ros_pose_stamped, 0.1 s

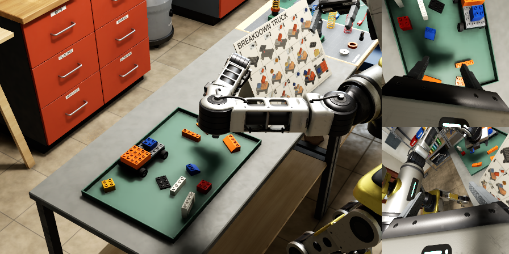R 325 -66 1171, -39 79 -48, 89 20 -40, 110. L 407 336 934, 6 46 -89, 99 -12 0, 77. Base. Camera -611 1185 1989, 62 -48 -62, -61 -79 -1
right_pose: {position: {x: 0.3250, y: -0.0660, z: 1.1709}, orientation: {x: -0.613, y: -0.603, z: -0.161, w: 0.485}}
right_gripper: {position: 0.1100}
left_pose: {position: {x: 0.4070, y: 0.3361, z: 0.9341}, orientation: {x: -0.728, y: -0.643, z: -0.180, w: 0.157}}
left_gripper: {position: 0.0773}
base: {forward: 0.0000, left: 0.0000, turn_left: 0.000}

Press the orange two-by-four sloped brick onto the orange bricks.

right_pose: {position: {x: 0.3248, y: -0.0661, z: 1.1709}, orientation: {x: -0.613, y: -0.603, z: -0.161, w: 0.485}}
left_pose: {position: {x: 0.3867, y: 0.2973, z: 0.9160}, orientation: {x: -0.760, y: -0.606, z: -0.185, w: 0.147}}
left_gripper: {position: 0.0798}
base: {forward: -0.0002, left: 0.0000, turn_left: 0.000}
